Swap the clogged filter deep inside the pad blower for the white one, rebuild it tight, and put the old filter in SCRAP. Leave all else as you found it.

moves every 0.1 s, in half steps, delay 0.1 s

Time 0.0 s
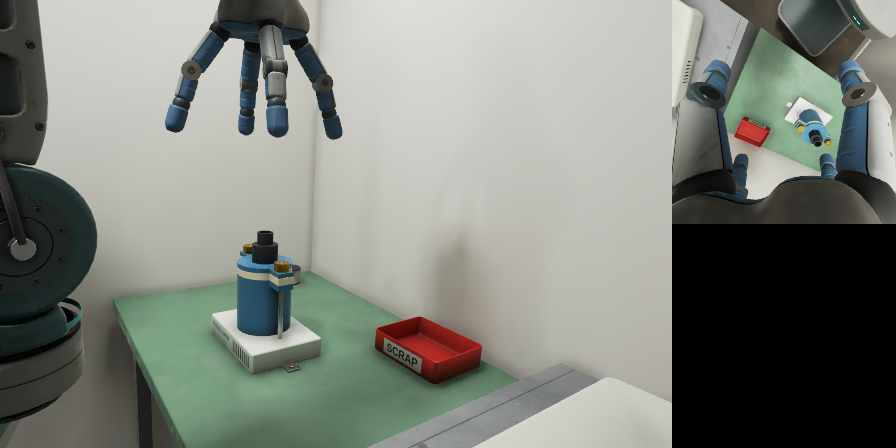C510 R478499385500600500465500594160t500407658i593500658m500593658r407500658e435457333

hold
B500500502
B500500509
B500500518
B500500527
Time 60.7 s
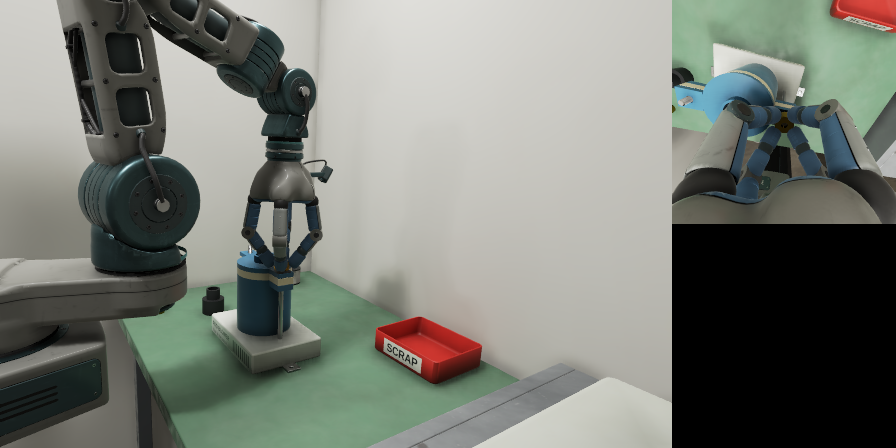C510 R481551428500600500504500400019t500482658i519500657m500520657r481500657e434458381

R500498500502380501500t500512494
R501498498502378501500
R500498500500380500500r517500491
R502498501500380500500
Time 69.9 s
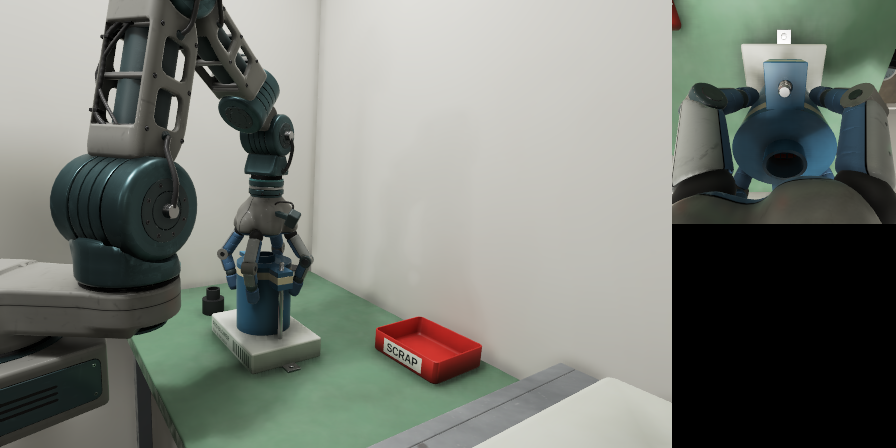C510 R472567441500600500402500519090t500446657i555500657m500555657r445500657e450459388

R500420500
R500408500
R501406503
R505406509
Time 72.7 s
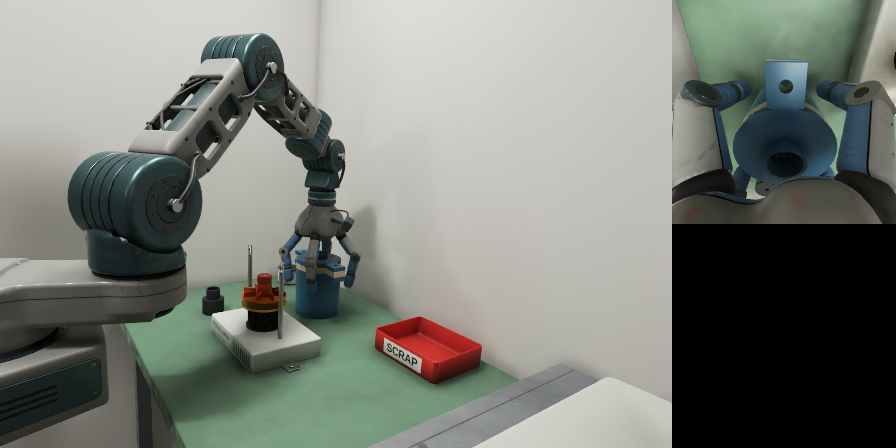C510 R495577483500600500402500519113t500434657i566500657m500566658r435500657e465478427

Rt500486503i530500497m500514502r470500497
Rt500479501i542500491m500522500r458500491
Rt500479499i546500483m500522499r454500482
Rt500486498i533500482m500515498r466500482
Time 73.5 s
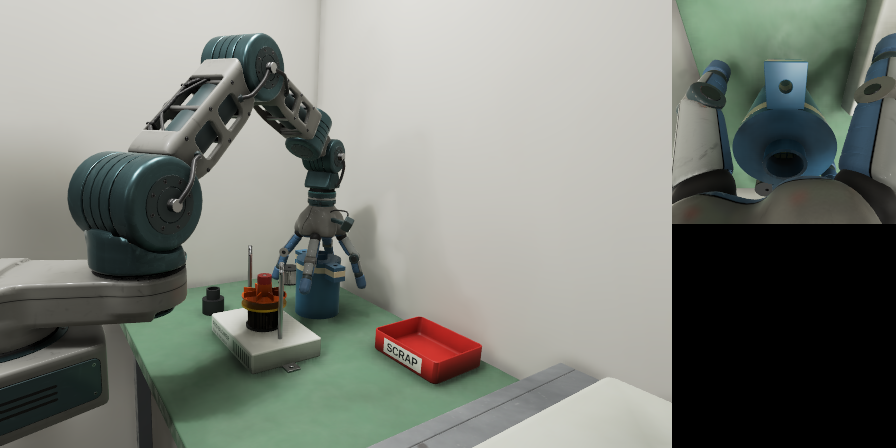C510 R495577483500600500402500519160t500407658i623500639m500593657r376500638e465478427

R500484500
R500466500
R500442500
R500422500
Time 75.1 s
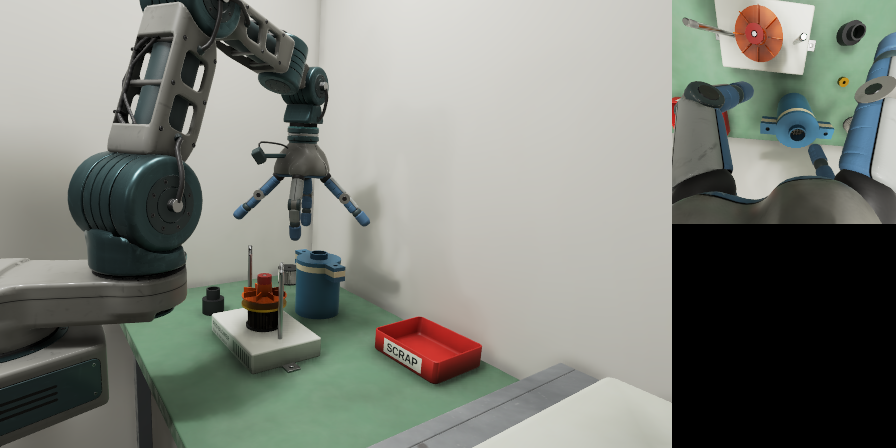C510 R485545465501600501519499598105t500439658i624500638m500563658r376500638e453461404

R476500455499612502500t500512500m500489500
R475500457499614502500t500512500m500488500
R475500457499612502500t500512500m500488500
R476498455499612502500t500513500m500488500
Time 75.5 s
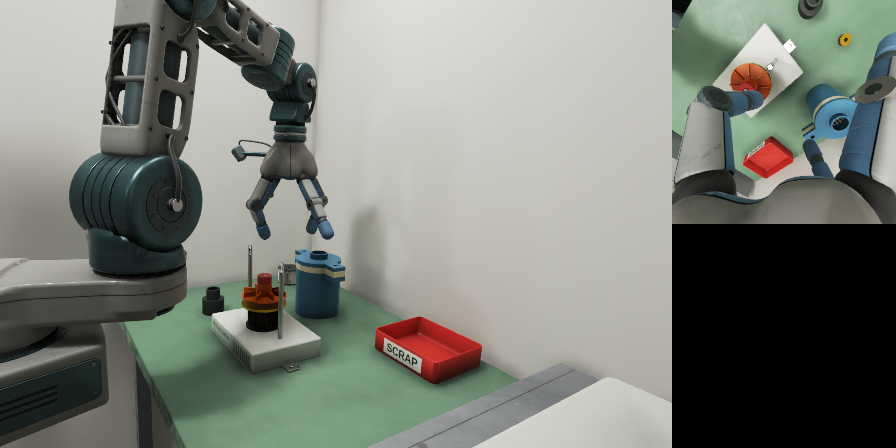C510 R481545457500600500579500561081t500453658i624500638m500552658r376500638e448458396

R474498454499612502500t500513500m500487500
R475498457500612500500t500512500m500487500
R476502459498604499500t500506500m500487500
R479504463499592502500t500503499m500496499e478502471
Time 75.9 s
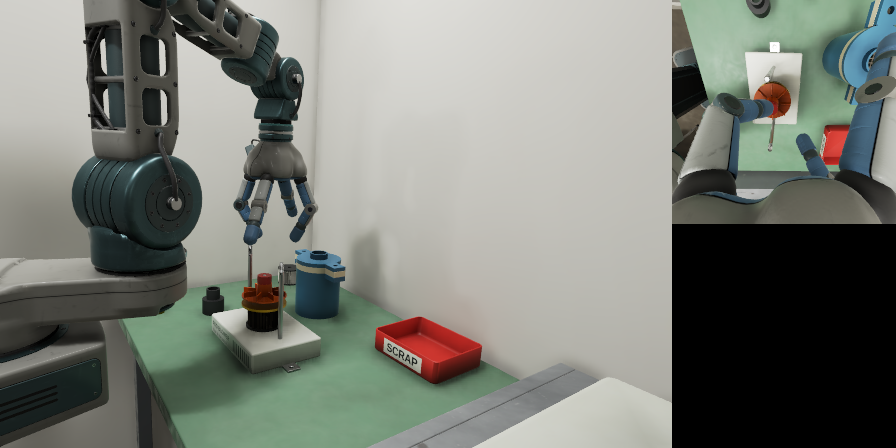C510 R475544446501600501596500473047t500470658i624500638m500536658r376500638e441457387

R487510475499564502500t500506498i498500501m500492497r503500503e489502480
R493514486499536502500t500502499i500500499m500497499r501500500
R497510497500514500500t500504499i498500502m500492498r502500502
R498504499500504500500t500505498i495500504m500490497r504500503
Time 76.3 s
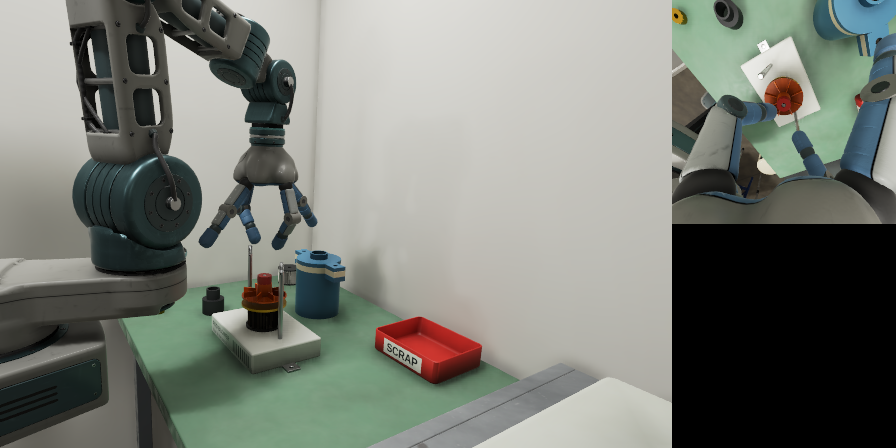C510 R472547442500600500578500437035t500474656i623500639m500529656r377500639e437457383

Rt500498501i501500499m500503501r499500499
Ri502500498m500503502
R502502501
R500514500r498500498
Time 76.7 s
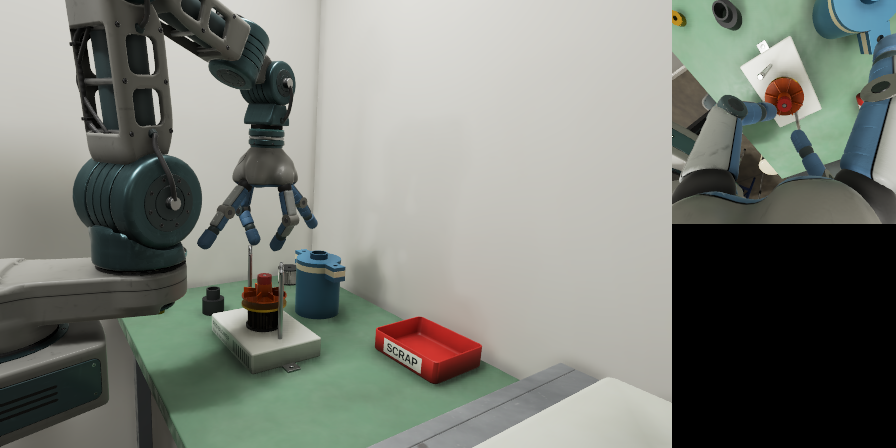C510 R472547441500600500577500437035t500473657i623500639m500527657r377500639e437457383

R500530500
R500552500
R500566500
R500558500
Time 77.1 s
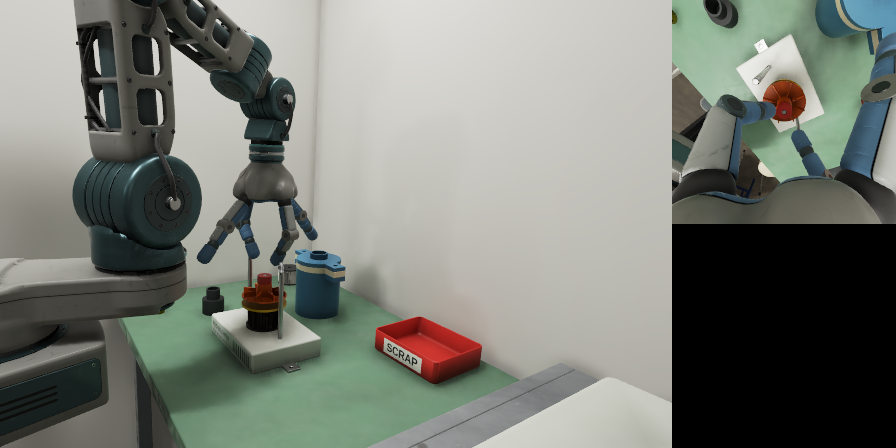C510 R472553441500600500577500437036t500472657i624500638m500528657r376500638e439457386

R500538500
R500516500
R500504500
R500500500
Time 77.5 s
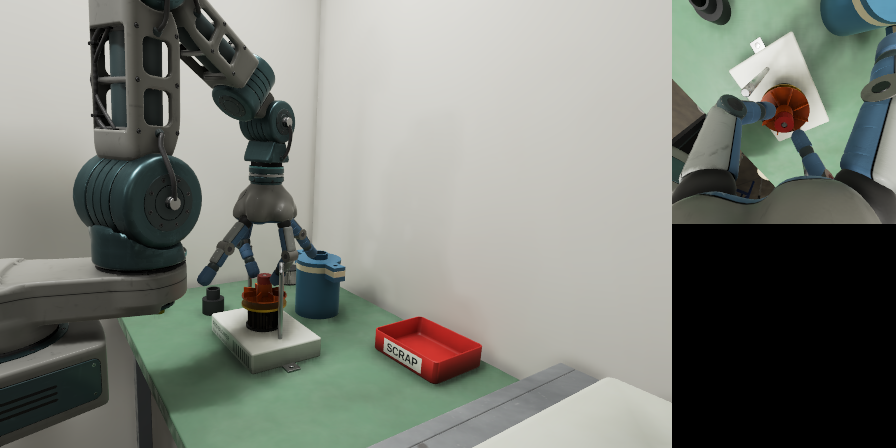C510 R472562441500600500577500437036t500472657i624500638m500528657r376500638e441457390

hold
Rt500507500m500493500
Rt500503499m500495498r500500501
Rt500514494i497500503m500479490r504500504
Rt500505500i501500500m500496500r500500501
Rt500501502m500503503
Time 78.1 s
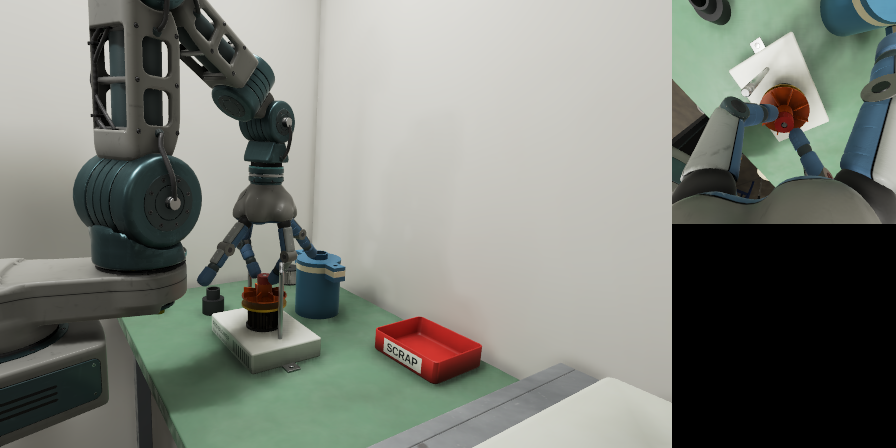C510 R472562441500600500578500437027t500477657i624500638m500523656r376500638e441457390

Rt500504498i499500501m500492496r499500499
Rt500516489i496500504m500472482r503500502
Rt500526481i493500506m500459468r507500506
R500498500500494500500i493500506m500462470
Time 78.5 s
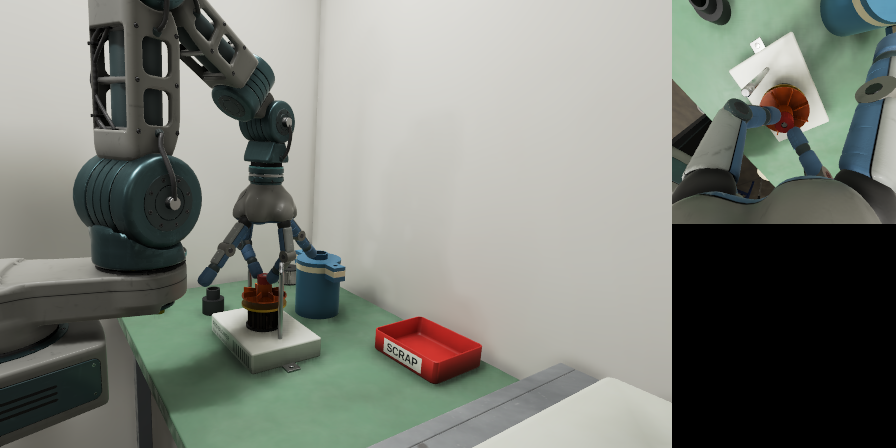C510 R472562441500600500578500437019t500481656i623500639m500519656r377500639e441457390

R500498500500474500500t500525484i493500505m500462470r507500505
R500500500500448500500t500524485i493500505r507500505
R500502500500418500500t500519489i493500505m500462471r507500505
R500506500498396499500t500519488i493500505m500468475r507500505
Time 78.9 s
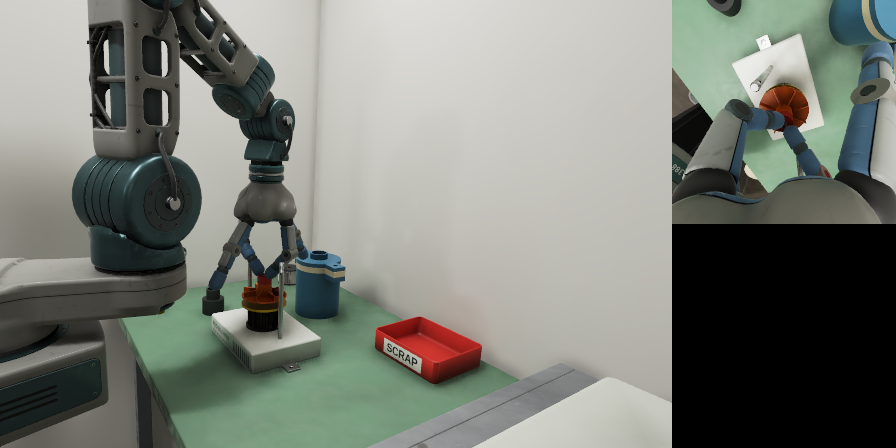C510 R472561441500600501588500452006t500487651i614500646m500512652r386500646e442457389

R500506500500384500500i493500505r507500505
R500506500500382500500i493500504r507500504
R500506500500382500500
R500506500498382499500
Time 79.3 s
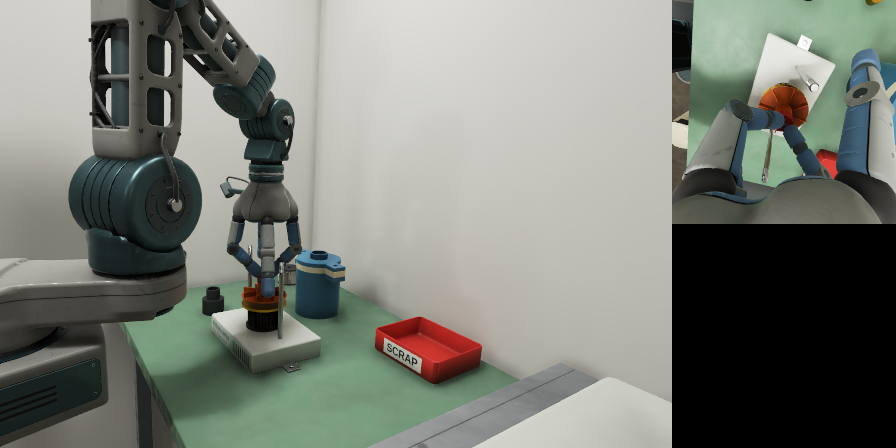C510 R472561442500600501596500529006t500487652i606500652m500512652r394500652e444457388

R500506500498382499500i497500502r504500502
R500506500498384499500i496500502m500468474r505500502
R501506498499384502500
R501506498499388502500t500519488i499500500m500469475
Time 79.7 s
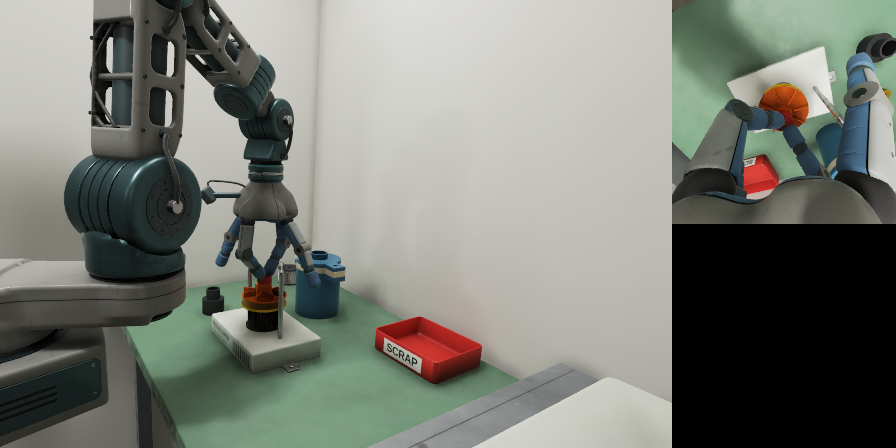C510 R472561442501600500541500591006t500487652i602500654m500512652r399500654e445457387

R501506498500408500500t500511494i507500496m500479486r493500497
R501506498498440499500t500496502i515500491m500500499r482500489
R500506500498492499500t500486506i518500488m500515505r476500484
R501506498500540500500t500484506i514500490m500518506
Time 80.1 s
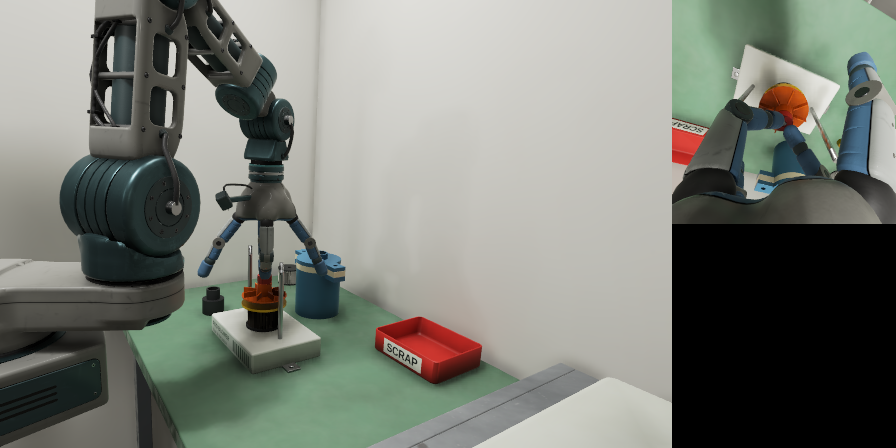C510 R472561442500600500477500597006t500487652i606500652m500512652r395500652e447457386

R501508498500580500500t500481507i511500491m500520507r489500491
R499508497500606500500t500486505i508500493m500509503e501500503
R498502499500616500500t500498500m500502500
R501498498500616500500t500503499m500498499
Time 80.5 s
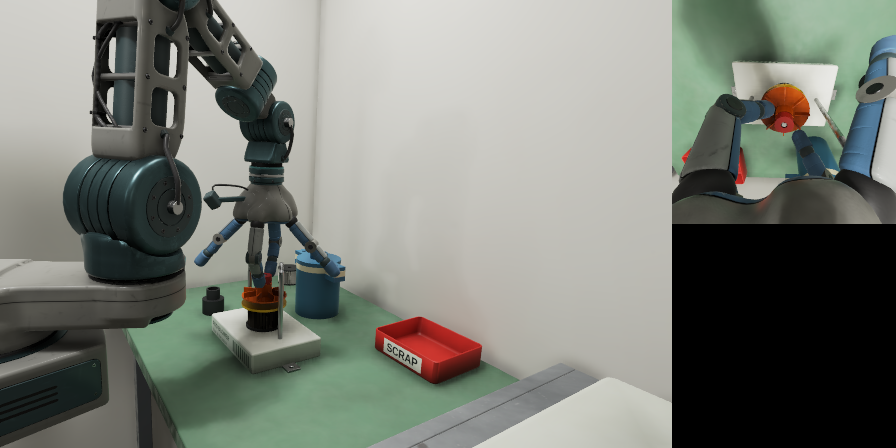C510 R472562442500600500526500596042t500469659i621500640m500530658r377500639e446457387

R500500500500616500500i501500499
R499500502500616500500
R500500500500616500500
R500500500502616501500t500507500m500493500
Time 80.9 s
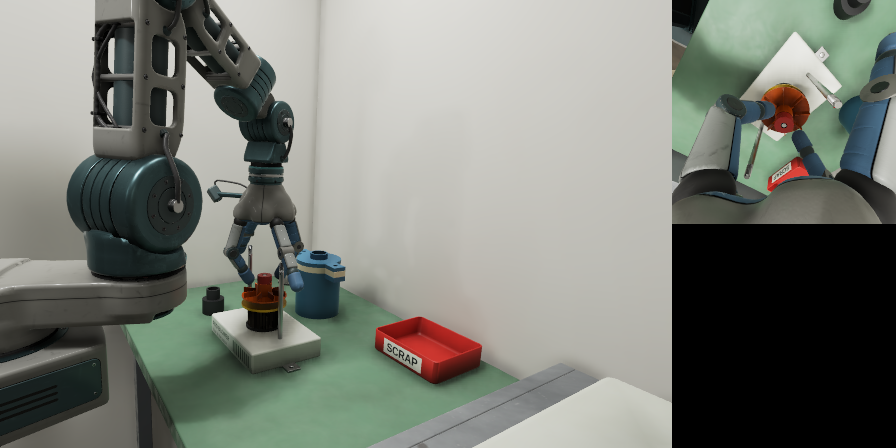C510 R472562441500600500590500544038t500471658i624500638m500529657r376500638e445457388

R500500500500616500500t500504498i499500501m500495498
R500500500500610500500t500514493i496500504m500479490r503500502
R500500500500588500500t500505500i501500500m500496500r500500499e495500502
R500500500500558500500t500500502i501500499m500500502r499500499
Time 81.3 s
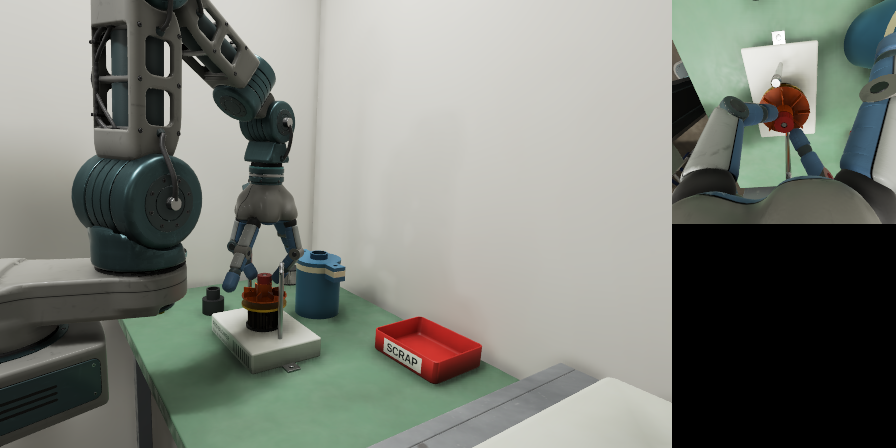C510 R472562441500600500593500462024t500478655i623500639m500521655r376500639e442457390

R500500500500508500500t500502499i499500500m500492497r500500501
R500500500500460500500t500515490i497500503m500474483r503500503
R500500500500418500500t500529481i493500506m500457467r507500506
R500498500500394500500t500527483i493500505m500459469r507500506
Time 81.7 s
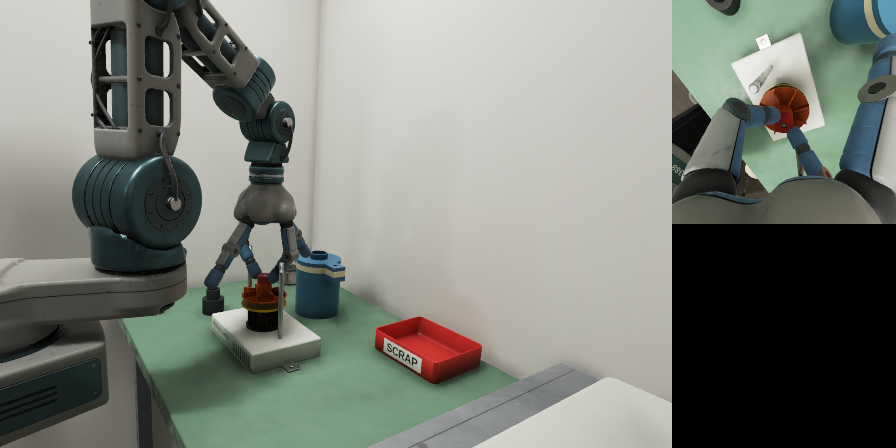C510 R472562441500600500588500452018t500481655i622500640m500518655r377500639e442457390

R500496500500384500500i493500505r507500505
R500498500500384500500i493500505r507500505
R500498500500384500500t500526484i493500505r507500505
R498498499500384500500i493500505r507500505
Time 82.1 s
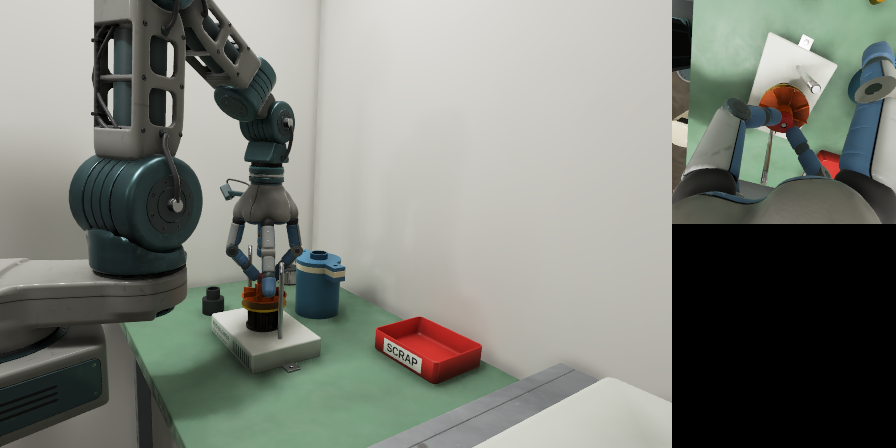C510 R473562441500600500598500520016t500482654i615500645m500517655r385500645e444457388

R498498499500384500500i493500505r507500505
R500498500500384500500i493500504m500460468r507500504
R500498500500384500500i493500504r507500504
R500498500500390500500
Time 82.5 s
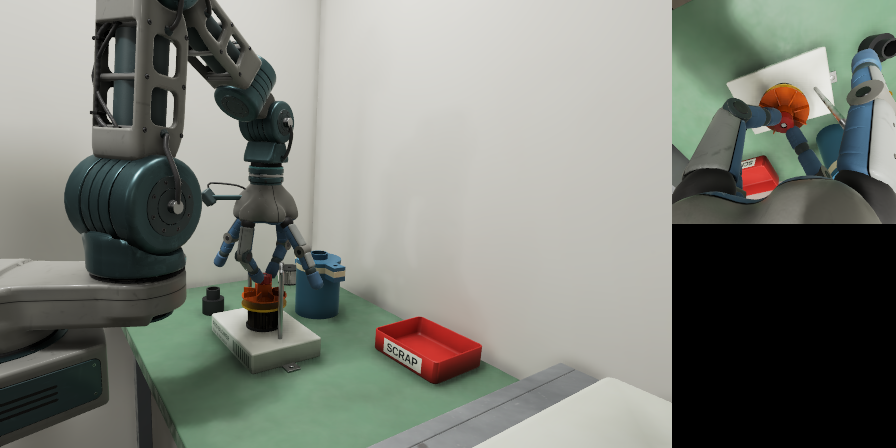C510 R472562442500600500540500591016t500482654i606500652m500517655r393500651e446457387

R500498500500410500500i495500503r505500503
R500498500500436500500
R500498500500466500500
hold
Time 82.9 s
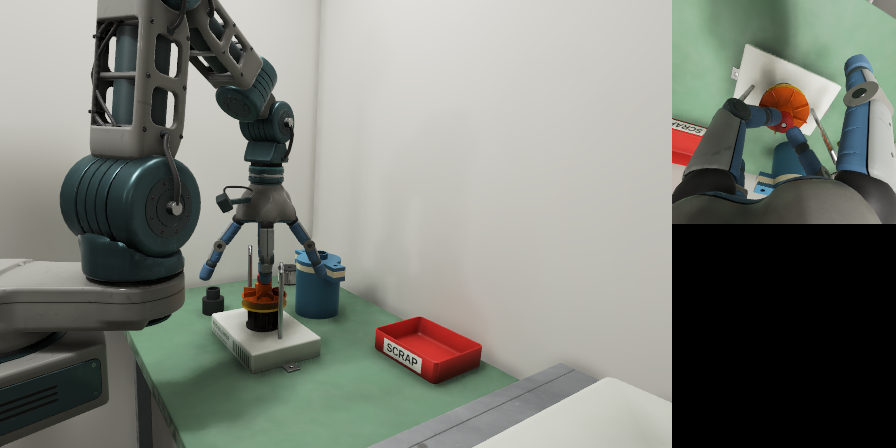C510 R472562442500600500476500597016t500482654i600500655m500517655r400500655e447458387

hold
Rt500524485i500500499m500461469
Rt500512494m500479488
R501498498500506500500t500499500i501500500m500501500
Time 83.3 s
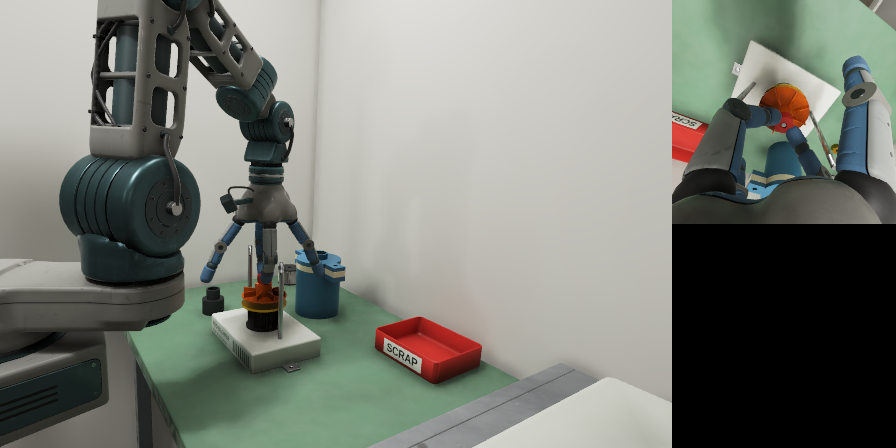C510 R472562442500600500471500596016t500482654i599500655m500517655r401500655e447458386

R501498498500524500500t500498500m500502500
R500500500500548500500t500496500i500500501m500504500
R500500500500578500500
R500500500500602500500i499500500e499500502
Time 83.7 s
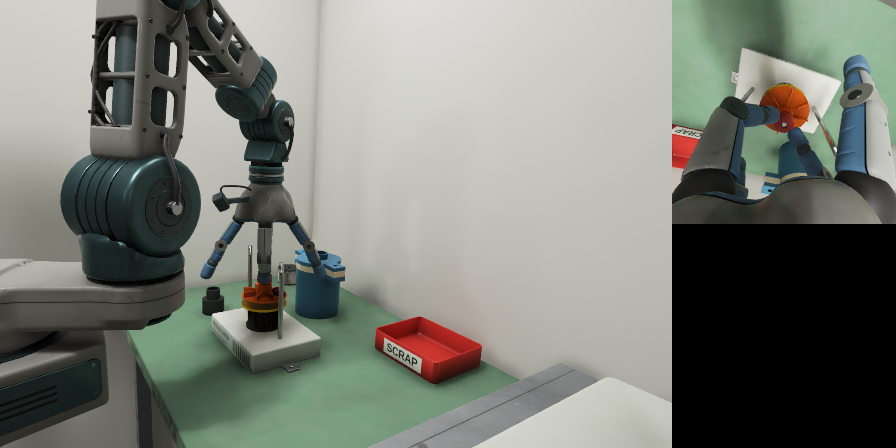C510 R472562441500600500488500599022t500479655i600500655m500521656r401500655e447457386

R498500499500614500500t500500499
R501500498500616500500t500499501i509500495m500503501r490500494
R500500500499616502500t500497502i517500489m500505501r486500492
R499500502500616500500t500496502i518500488r485500491
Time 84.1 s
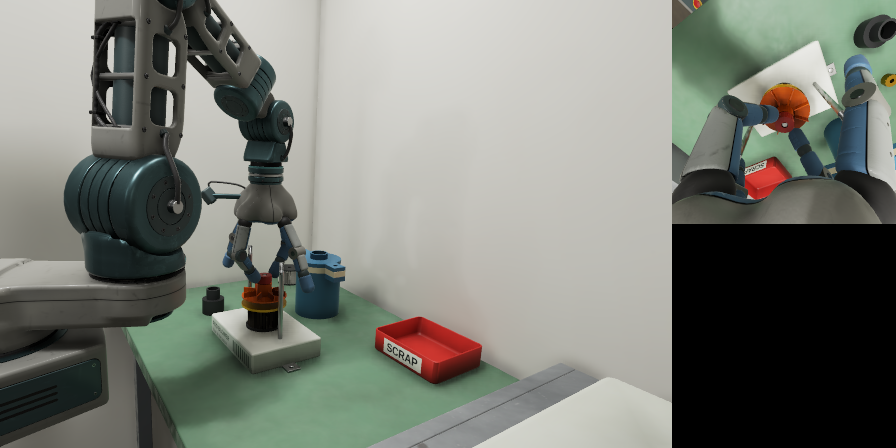C510 R473562441500600500570500571027t500477655i603500654m500523656r397500653e446457387

R500500500500616500500t500496502i511500492m500504501r487500491
R500500500500616500500t500503501i512500490m500496501r487500489
R500500500500616500500t500499500i508500493m500499500
R500500500500612500500t500505498i503500497m500492497r496500496e492500503
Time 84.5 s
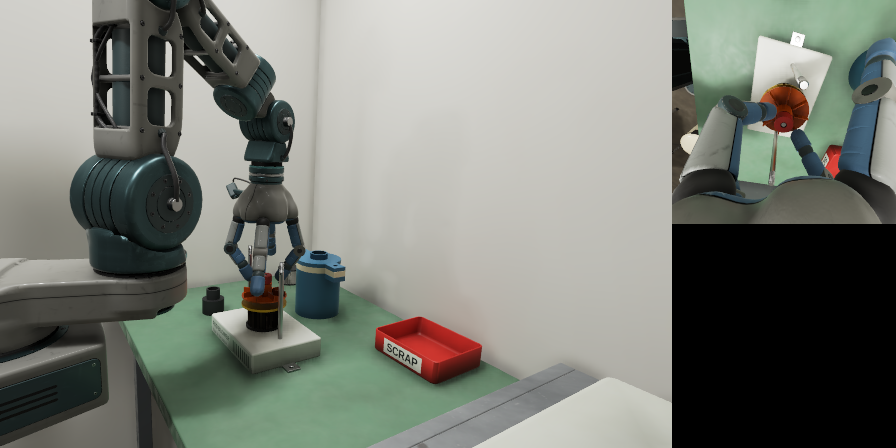C510 R472562441500600500600500494031t500475657i620500642m500525657r380500642e443457389

R500500500500592500500t500504500i502500498m500495500r498500498
R501500498500562500500m500497501r499500499
R500500500500512500500i502500498m500499501
R499500502500464500500t500504501m500497501
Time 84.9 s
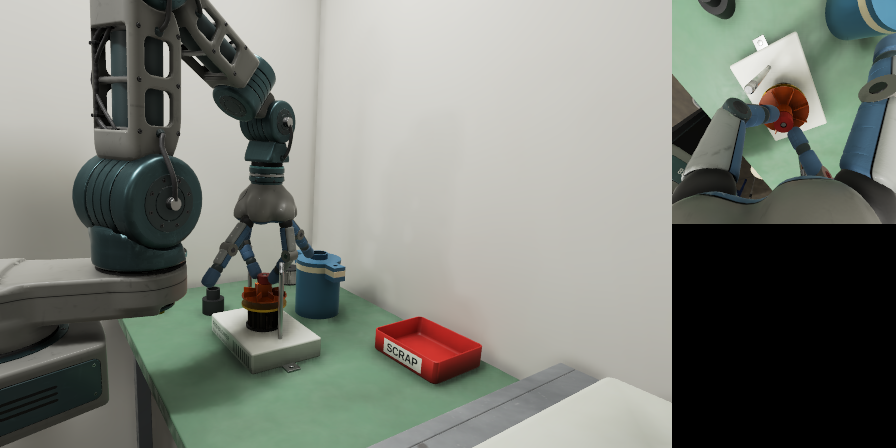C510 R472562441500600500581500441023t500479657i623500639m500520657r376500639e442457390

R500500500500422500500t500502499m500496498
R500500500500396500500t500506497i496500503m500489495r505500504
R500500500500386500500t500510494i494500505m500483491r507500506
R500498500500384500500t500511494i493500506m500483491
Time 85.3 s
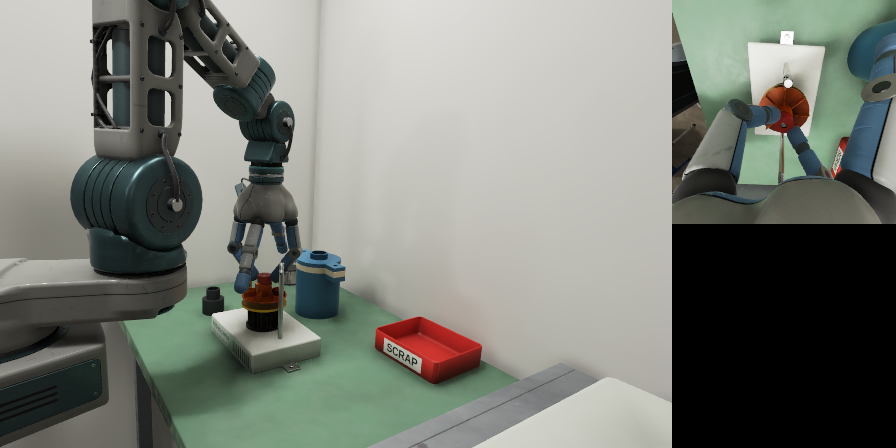C510 R472562441500600500600500496019t500481657i622500639m500519657r378500640e443457389

R500498500500384500500i493500505r507500505
R500498500500384500500t500510495i493500505m500483491r507500505
R500498500500384500500i493500505r507500505
R500498500500384500500i493500505r507500505
